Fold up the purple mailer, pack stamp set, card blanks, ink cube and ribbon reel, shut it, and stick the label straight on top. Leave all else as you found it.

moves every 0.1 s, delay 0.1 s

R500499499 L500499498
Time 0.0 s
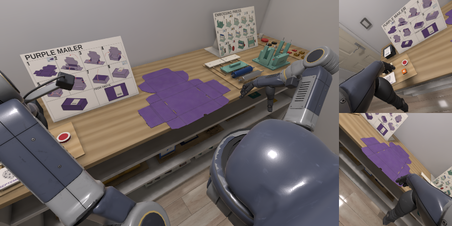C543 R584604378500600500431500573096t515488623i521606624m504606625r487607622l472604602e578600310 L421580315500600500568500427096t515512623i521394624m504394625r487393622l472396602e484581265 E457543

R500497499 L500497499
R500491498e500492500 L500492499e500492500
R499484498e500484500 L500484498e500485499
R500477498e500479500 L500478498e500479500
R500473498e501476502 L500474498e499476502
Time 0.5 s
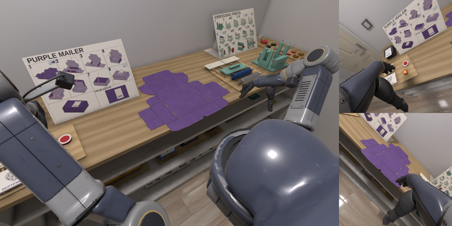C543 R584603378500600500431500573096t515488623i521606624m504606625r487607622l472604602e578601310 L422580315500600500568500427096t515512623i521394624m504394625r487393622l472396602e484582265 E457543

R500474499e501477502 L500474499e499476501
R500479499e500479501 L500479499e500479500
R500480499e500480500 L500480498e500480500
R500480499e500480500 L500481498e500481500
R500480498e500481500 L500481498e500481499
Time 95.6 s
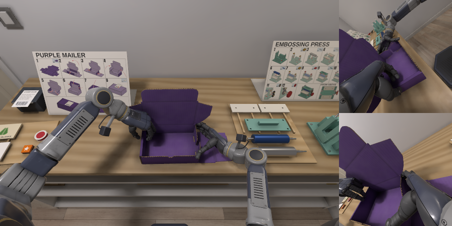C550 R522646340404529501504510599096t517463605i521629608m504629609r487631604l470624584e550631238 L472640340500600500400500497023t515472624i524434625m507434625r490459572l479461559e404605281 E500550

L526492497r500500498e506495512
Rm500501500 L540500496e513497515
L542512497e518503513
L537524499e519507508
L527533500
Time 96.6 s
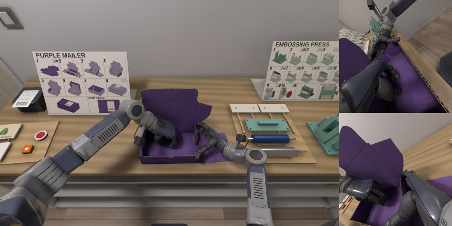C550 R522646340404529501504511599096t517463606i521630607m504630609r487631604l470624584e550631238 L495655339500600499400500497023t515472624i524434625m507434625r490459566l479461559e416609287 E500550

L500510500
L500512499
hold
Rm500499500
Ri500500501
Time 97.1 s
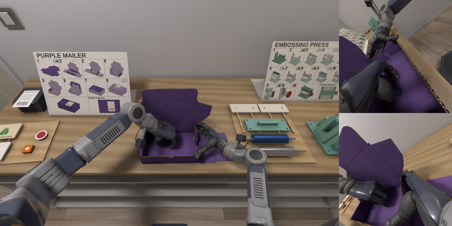C549 R522646340404528501504510599096t517463606i521630606m504631608r487631604l470624584e551631239 L496656340500600500400500496024t516473624i524434625m507434625r490459566l479461559e417610287 E500550

hold
R501503501499499500500
R500498503493500500500i500499501 Li500498501m499499501
R504490504489500501500m499499500
R513478503492499501500 Lt499498500
R523471501496499500500t505499500
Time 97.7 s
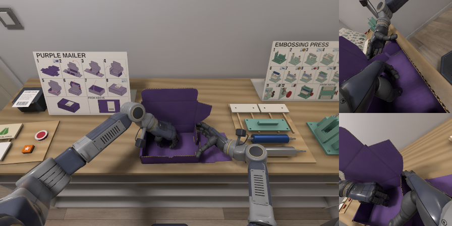C549 R523644341404528498504521598096t508465606i521630607m504630608r487631604l470624584e554631241 L496656340500600500400500496024t515474624i524435625m506434625r490459566l479461559e417610287 E500550

R532473498498500500500t507499500 Lt498498500
R536477496501499498500t507499500m500501500 Lt498497500i500497501
R536481495507497491500
R533485494512494484500t502500500i500500499 Lm501498501
R526488493515492479500e518497503 Li501496501
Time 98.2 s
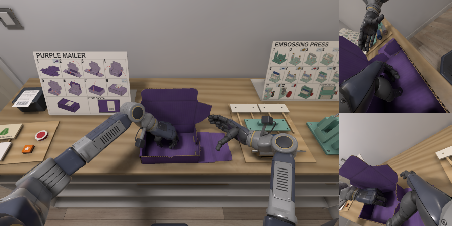C549 R540630339406535496503519598096t514464606i521630607m504631608r487631604l470624584e562630245 L496656340500600500400500496024t515474624i523435625m506434625r490459566l479461559e417610287 E500550

R519491493517492476500 Lt498497500
R514493493517492476500
R510495494516492477500
R507497495513494481500 Lt497496500i500496501
R504499496509495487500 Lm500498500
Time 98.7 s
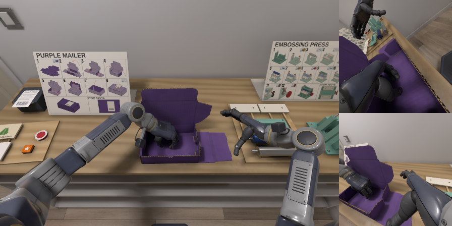C549 R551627335431572501490489599096t515464606i521630607m504631608r487631604l470624584e567629246 L495656340500600500400500496024t516473625i524435625m507434625r490459566l479461559e417610287 E500550

R502500498504497494500 Li500495500
Lt497497499
R500501501500500500500
Li500498501m500500501
Lm500500501
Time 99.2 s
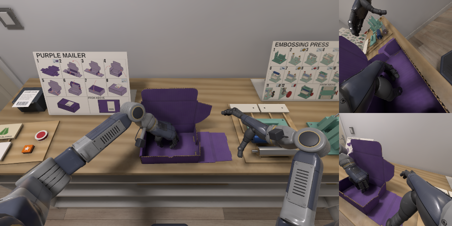C549 R553627334440580504484483597096t515464606i521630607m504631608r487631604l470624584e566630245 L495656340499600500400499496025t516473624i524432625m507433625r490459566l479461559e417610287 E500550

Ri500499501 Lt499496499i500498500m499500500
Rt500504504i501495506m501497503r500494503 Lt500492498i500501499m500502499r500500498l500500498
Rt500510510i502490510m502492507r500463511l501486513 Lt500490498i500502499m500503499r500500497
Rt500518514i502483514m502483513r501423494l506446520 Ll501500497
Rt500520513i502480513m502480514r502420466l508421497 Lr500500497
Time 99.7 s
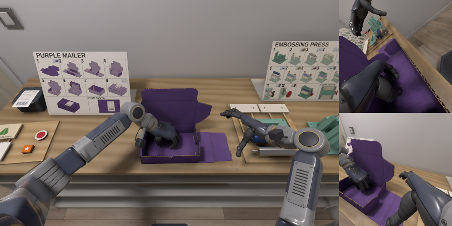C550 R553627334440580504484483597096t515470613i523624614m505626613r487610613l470617593e566630245 L495656340499600500400499496024t516473624i524432624m506435624r490460564l479461557e417610287 E500550

Rt501514507i500482509r503447455l507432464 Lr500500497l501499498
Rt501508504i500491504m501490505r502482469l503466457 Ll500500498
Rt500503501i500498501r501497489l502493473 Lr500500497l500500498
Rl501499494
Rr500500495l501500496 Li499503500m500501500r500499497l500499498
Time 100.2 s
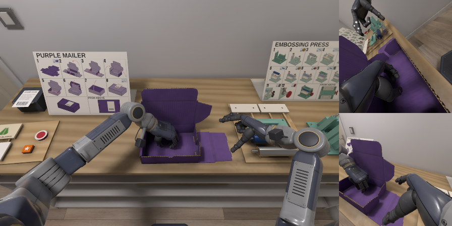C550 R553627334440580504484483597096t516488623i524606624m507606625r490540570l478539562e566630245 L495656340499600500400499496023t516472624i524433624m506436624r490460560l479461554e417610287 E500550

R501500501500501499500t500511501i500494501m500493500 Lt500490498r500499497l500499498
R503500502501503497500t500517501i500488501m500488500
R505500503501505495500t500516501i500487501m500488500r500500499 Lt500491498r500499498l500499498
R507500505501507492500t500513500i500489500m500488500 Lt500492499i500501500m500499500l500499499
R508502506501508491500t500514500i500489500m500488500 Lt500493499r500498499
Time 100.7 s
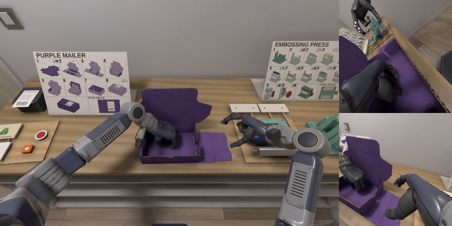C549 R555627335445583509489482598075t515504624i524593626m507594625r490540566l479539559e565630244 L495656340500600500400500497022t516473624i523433625m506437624r490459557l478459551e417610287 E500550

R508503506502509491500t500514500i500489500m500488500 Lm500498500r500499500l500500501
R508504506502509491500t500506500i500489500m500488500 Lt499494499r500500501
R508505505501509490500t500503500i500490500m500490500 Ll501500502
R508506505501508490500t500502500i500495500m500495500 Lr500500501
R508508506502508491500i500496500m500496500 Lt500492499m500501500
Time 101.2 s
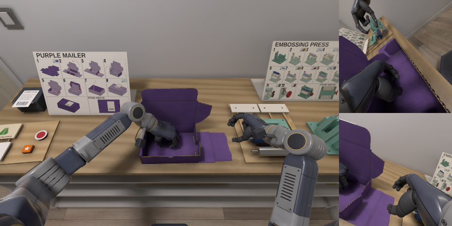C549 R560629339463591519502481598045t515516624i524577626m507577625r490540566l479539559e561630243 L495656340499600500400499496023t516473624i524433625m506435624r490458558l478459552e417610287 E500550

R508511506502509491500t499500500m500499500
R508514506502509491500t500506499i500495499m500496499r500500499l500500499 Lt500492498r499500499l500500499
R508518506502508491500t500501500i500499500m500499500r500500499l500501500
R507524506501508491500r501500500
R506528505501507492500i500502500r500500501l500500501
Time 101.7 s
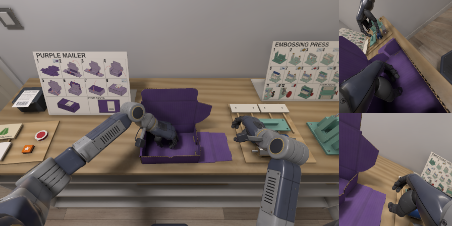C550 R565637342483595526514476596038t515521624i524573625m507573625r490540566l479539559e551631240 L495656340500600500400500496023t516473624i524433625m506436624r490458557l478459552e417610287 E500550

R504532503501505495500m500501500 Lt500490498i500502500m500501500
R503533502 Lt500489498i499503500r500499499l500500499
R501528501500501499500
R501521500
R501515500 Lt500493499i500501500
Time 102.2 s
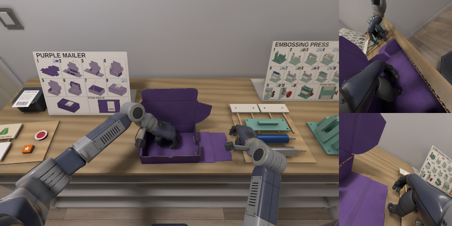C550 R567653344491596528519474595040t515519624i524574625m507574625r490540567l478539560e541630235 L496656340500600500400500497020t516471624i523434625m506437624r490457556l478459551e417610287 E500550

R500510500e492499500 L499512499t500495499m500499500
R500505500 Lt500497499r500500501l501500501
Lt499499500i500499500m500498500r500501502
Lr500501503l501501502
Lt500497500i500500501l501501502
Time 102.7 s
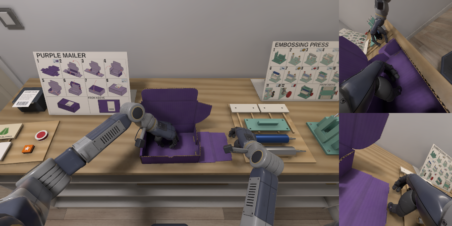C549 R567656344491596528519474595039t515521624i524574625m507575625r490540567l478539560e539630235 L496657340500600500400501496020t516470623i523434624m506436624r490458558l478459552e417610287 E500550

R498502500500499500500t500505500i500494500m500494500 Lt500494499i500502500m500502500l500500501
R493497497499498500500t500510500i500489500m500488500 Lt500493499r500499498l500499499
R486492495498497501500t500510500i500489500m500488500 Lt500493499
R480486493498496501500t500510500i500488500m500488500 Lt500494499l500499498
R471485491497494500500t503508501i500495500m500495500 Lt499496499i500501500m500499500r500500499
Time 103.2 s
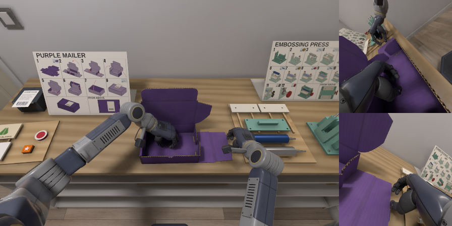C550 R563653341491596526516476596018t510530623i524564625m507563625r490540567l478539560e537629235 L495656340500600500400500496019t516470623i524434624m506437624r490457558l478459552e417610287 E500550

R460486490496492500500t507500502i500495500m500496500 Lt499497500i500500501l501500500
R450489489495492501500t512497503i500499500m500499500 Lt499498500i500499501m500498501r500501501l501501501
R445495488495493501500t515497502i500496499m500496499r500500499l500500499 Lr500501502l501501502
R457495490497497499500t504508497i499495498m499495498r500500497l501500497e485494489 Lr500501502l500501502
R464498490497500498500t501501500i500499500m500499500r500500499l501500500 Lt499499500m500499500r500500502l500501502
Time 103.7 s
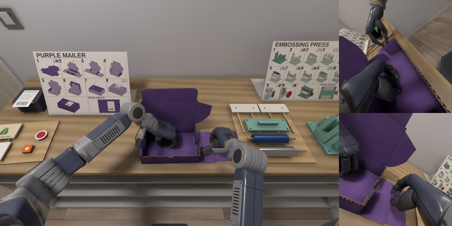C550 R542647335490598518504482598006t515536624i524557625m507557625r490540566l478539559e534628230 L496656340500600500400500496020t516470624i524435625m506436625r490458559l479459553e417610287 E500550

R471499493498498498500t500501500m499500500 Lt499500500i500498500m500499500r500500502l500501502
R477500500499488499500t500503500i500499500m500499500r500501499l500500499 Lr500501503l501501502
R481501504500480500500t500498501i500501501m500502501r500500501l500500501 Ll501500502
R483501503500478500500 Lt499498500i500500501m500501500
R484500499500479500500 Lt500493499i500502500m500503499r500499498l500499499
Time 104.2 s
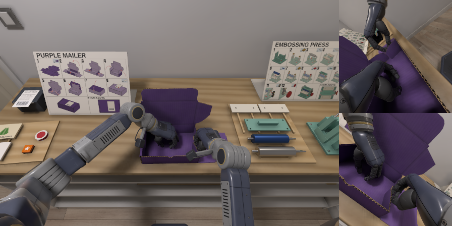C549 R527647334489598514483484597002t515539624i523556625m506556625r490540565l479539559e535628229 L496657340500600500400500496020t516470623i524434624m506435624r490459562l479460556e417610287 E500550

R485500497500480501500i500501500 Lt500491498i499503500m500503499r500500497l500500498
R488500496500484501500 Lt500492499l500500498
R492500497500490501500 Lt500493499i500502500r500499497l500499498
R496501498499495500500 Lt500497500i500500501m500499501r500499497l500499498
R501501501500500500500 Lt500499500m500498501r500499498
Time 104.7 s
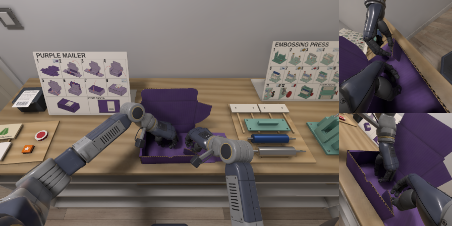C550 R520647332485598510456484588006t515536624i523557626m506558626r490540566l479539560e544630234 L496657340500600500400500496016t516468623i524435624m506438623r490459559l478459553e417610287 E500550

R506500503500507500500 Lt499500500i500499500
R513500504500517500500e481497491 Lt499501501m500498501r500500502l501500501
R519500504500524500500e472495487 Lt499502501i500498501r500500503l501501502
R521500501500527500500e467491484 Lr500501504l501501503
R525500501501525501500 Lt499503501r500501503l500501503
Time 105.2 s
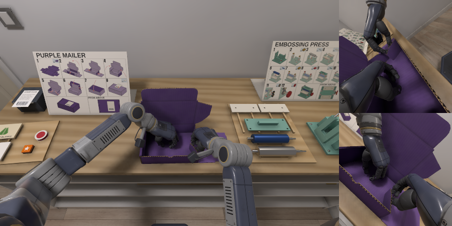C549 R527647334488598513481485597006t515536624i523558626m506558626r490540566l479539560e538629231 L496656340500600500400500496017t516468623i524435624m506436624r490458560l479460554e417610287 E500550

R532501504501516502500 Li500498501m500498501r500501503
R531501506501508503500 Lt499503501l500500502
R518501504 Lr500500502
Lt499504501i500497501l500500502
hold
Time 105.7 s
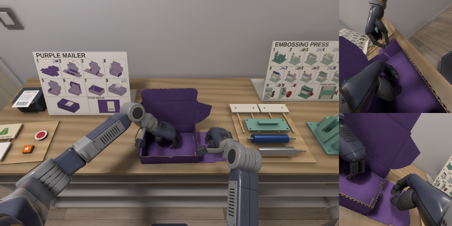C550 R539647335488598517503483598006t515536624i523558626m506558626r490540566l479539560e532627229 L496656340501600500400501496018t516468623i523436625m506436625r490459563l479460557e417610287 E500550

Lr500500501
R503500502501501500500t500493500i500506500m500506500
R511500505502503500500t500485500i500514500m500515500
R519501509503505500500t500484500i500515500m500516500
R527501511504507500500i500511500
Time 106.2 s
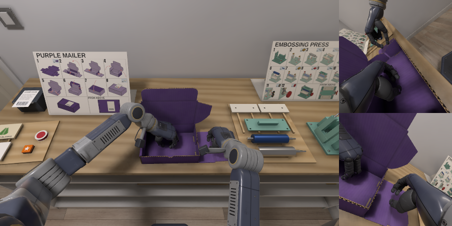C549 R541647336489598519505481598017t515531624i523563626m506563626r490540566l479539560e533627230 L496656340501600500400501497018t516468623i523436625m506436625r490459565l478460558e417610287 E500550

R532502512504508501500
R533502511504507501500i500502500
R534504509503505500500
R533507507502503500500
R528512505
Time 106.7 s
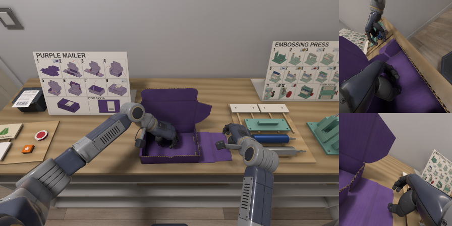C549 R560648343491596527518475595040t515519624i523574626m506575626r490540566l479539560e538629234 L496656340501600500400501497018t516468623i523436625m506436625r490459565l478460558e417610287 E500550

R517516502
R508517500
R502514500
R500510500
R500505500
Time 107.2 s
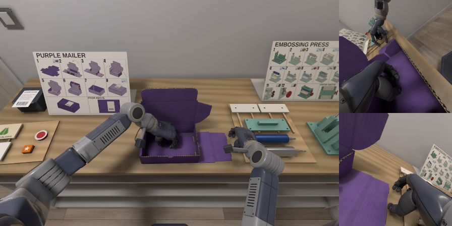C549 R567656344491595528518474595040t515519624i523574626m506575626r490540566l479539560e539630235 L496656340501600500400501497018t516468623i523436625m506436625r490459565l478460558e417610287 E500550

hold
hold
R496504501
R493504501t499498501e492499499
R491504501
